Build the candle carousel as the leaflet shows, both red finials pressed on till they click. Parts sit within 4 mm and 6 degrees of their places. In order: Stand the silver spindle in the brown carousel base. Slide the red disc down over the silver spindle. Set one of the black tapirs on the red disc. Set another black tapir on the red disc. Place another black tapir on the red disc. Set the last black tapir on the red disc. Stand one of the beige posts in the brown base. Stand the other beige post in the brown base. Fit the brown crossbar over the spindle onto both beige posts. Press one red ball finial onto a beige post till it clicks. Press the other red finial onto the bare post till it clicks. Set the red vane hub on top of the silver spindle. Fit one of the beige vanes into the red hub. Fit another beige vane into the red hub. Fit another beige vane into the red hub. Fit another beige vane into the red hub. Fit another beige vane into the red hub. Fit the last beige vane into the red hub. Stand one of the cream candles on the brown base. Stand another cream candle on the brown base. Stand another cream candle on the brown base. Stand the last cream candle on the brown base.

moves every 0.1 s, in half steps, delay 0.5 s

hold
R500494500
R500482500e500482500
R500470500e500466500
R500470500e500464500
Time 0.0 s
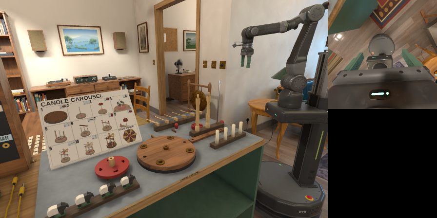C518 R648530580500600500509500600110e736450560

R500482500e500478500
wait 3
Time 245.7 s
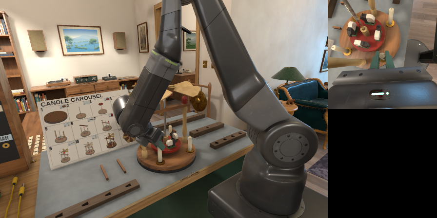C518 R495588399539581543574500433015e512461355

R502514501
hold
hold
R503502499499500502515
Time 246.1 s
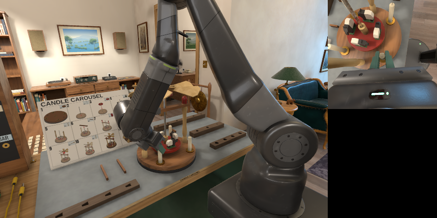C518 R495592399539581544574500433015e509463356

hold
hold
hold
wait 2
R494486494
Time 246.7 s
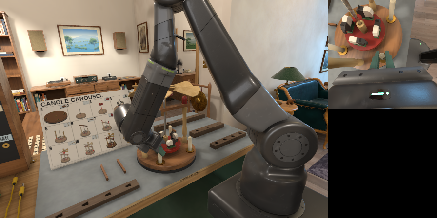C518 R495594399539581544574500433015e507464356

R485466483
R478448472
R472436466
R472436466
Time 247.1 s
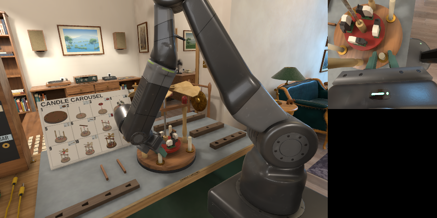C518 R495594399539581543574500433030e507464356

R478446472
R486464481
R495484492
hold
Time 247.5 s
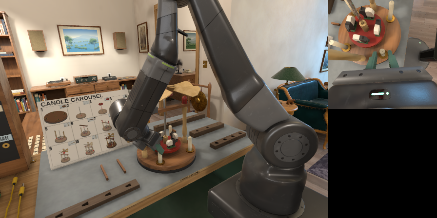C518 R490586395539581544574501433030e514459351

hold
hold
hold
hold
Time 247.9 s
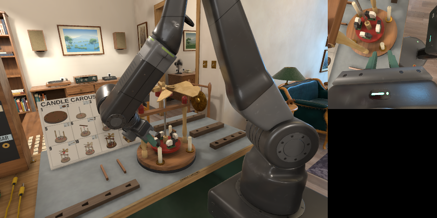C518 R486576389539581543574500433030e518457348

hold
hold
hold
hold
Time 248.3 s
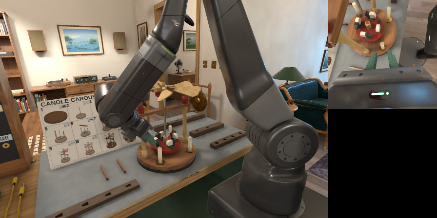C518 R486576389539581543574500433030e518457349

hold
hold
hold
hold
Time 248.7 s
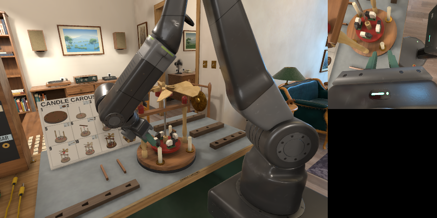C518 R486576389539581543574500433030e518457349

done
